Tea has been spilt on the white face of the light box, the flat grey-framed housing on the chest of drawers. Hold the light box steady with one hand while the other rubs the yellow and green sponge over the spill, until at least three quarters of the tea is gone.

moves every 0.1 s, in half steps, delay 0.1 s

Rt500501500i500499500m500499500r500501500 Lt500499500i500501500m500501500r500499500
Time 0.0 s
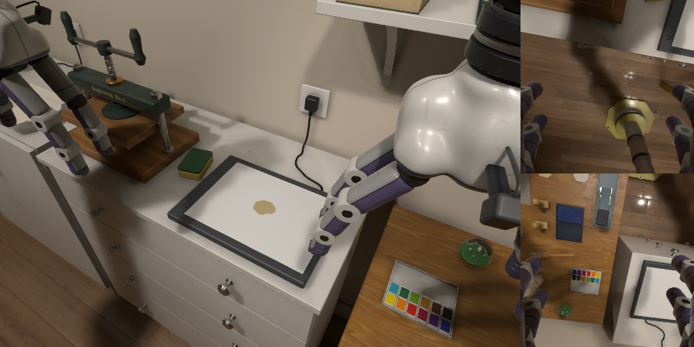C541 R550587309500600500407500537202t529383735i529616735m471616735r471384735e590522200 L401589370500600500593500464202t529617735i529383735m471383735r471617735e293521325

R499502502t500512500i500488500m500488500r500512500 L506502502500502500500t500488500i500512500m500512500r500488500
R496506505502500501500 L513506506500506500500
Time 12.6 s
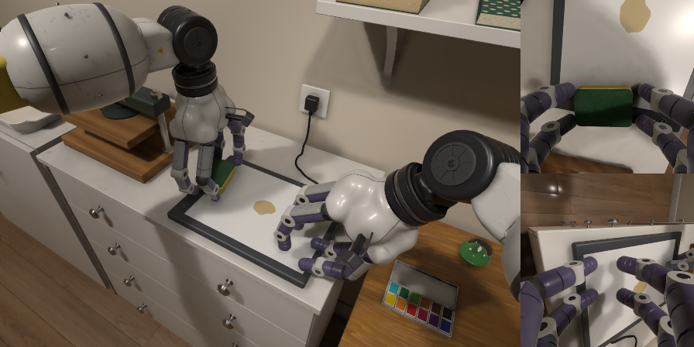C541 R523635349450582529429443542028t529474734i529527734m471527734r471473734e593563210 L474636402507600506464508407088t530556735i529442735m471442735r471557734e378556321

Lt500494500i500505500m500505500r500495500
Lt500496500i500505500m500506500r500495500
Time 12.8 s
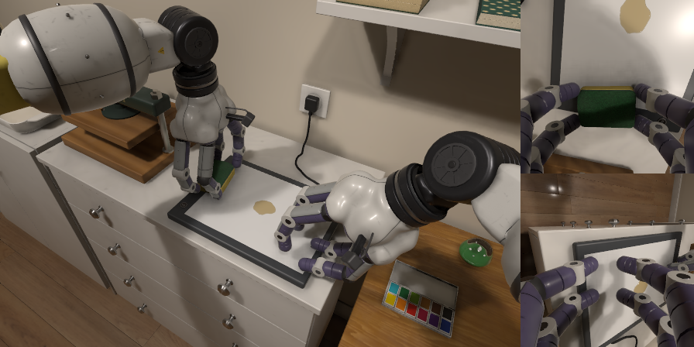C541 R523635349450582529429443542028t529474734i529527734m471527734r471473734e593563210 L474636402507600506464508407082t530552735i529445735m471444735r471554735e378556321

Rt500495502 Li500501500m500501499r500499500
Lt500492498i500510498m500510498r500491498
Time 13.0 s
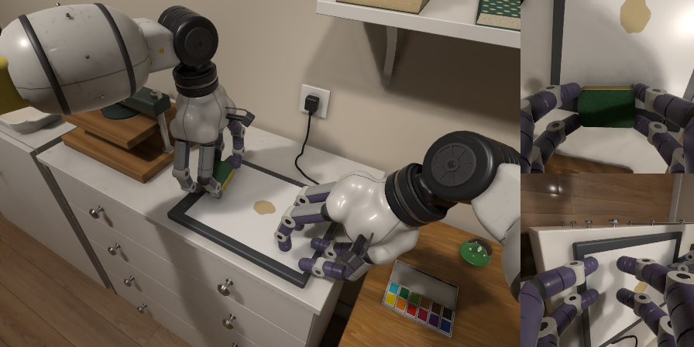C541 R523635349451582529429443542028t529474734i529527734m471527734r471473734e593563210 L474636402507600506464508407081t530552735i529446735m471445735r471554735e378556321

Lt500486496i500519496m500519496r500481496
Rt500494502 Lt500483496i500524495m500524495r500476495
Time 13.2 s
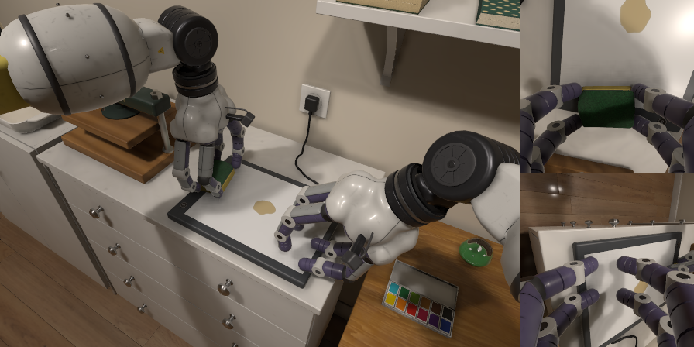C541 R523635349451582529429443542028t529474734i529527734m471527734r471473734e593563210 L473636402507600506464508407063t530544733i529455733m471454733r471545733e378556321

Rr500498501 Lt500488498i500516497m500517497r500484497
Rt501494503 L500492500t500494500i500507500m500508500r500492500
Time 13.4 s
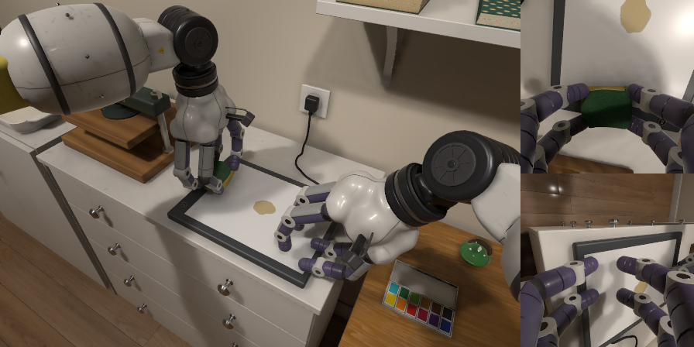C541 R523635349451582529429443542028t529474734i529527734m471527734r471473734e593563210 L473636402507600506464508407052t530539732i529461732m471460732r471539732e378556321

Rt501493503r500497501 L503480500i500503501m500503501r500497501
L511462494500502500500t500498501i500501501m500502501r500498501
